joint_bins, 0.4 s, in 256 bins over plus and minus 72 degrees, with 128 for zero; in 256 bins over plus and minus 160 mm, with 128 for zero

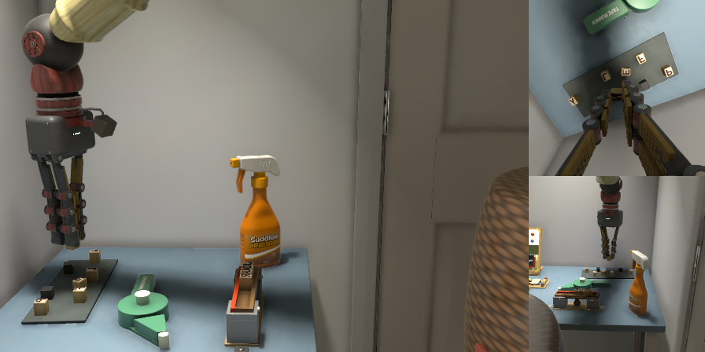R joints 30 40 45 36 0 59 2, 679 -376 96, 0 0 -100, 54 84 0, 15. Torso joints 126. Base. Camera 542 492 381, -18 -95 -24, -98 19 -1

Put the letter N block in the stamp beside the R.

127 98 147 153 127 114 162 1 128 128 128 128
